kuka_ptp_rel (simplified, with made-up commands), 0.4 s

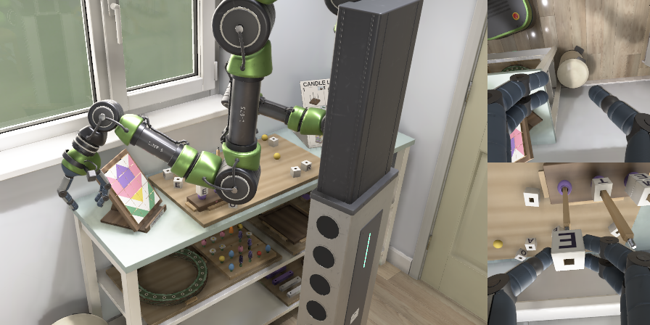R joints -16 -9 108 -45 -99 -61, 457 -215 236, 37 -7 -93, 21 98 1, 26, tips 0 -22 145, 12 21 146, -12 21 147. L joints 31 -5 124 -23 -85 -149, 386 451 338, 0 0 -100, 39 92 0, 43, tips 0 31 145, 12 -30 146, -12 -30 146. Torso joints 823. Base. Camera -581 1053 1075, 54 -68 -49, -78 -63 3

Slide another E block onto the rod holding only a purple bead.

R: PTP_REL {A1 -0.09, A2 -0.17, A3 -2.22, A4 -0.25, A5 2.24, A6 0.88}
R: GRIP(11.1)
L: GRIP(43.5)
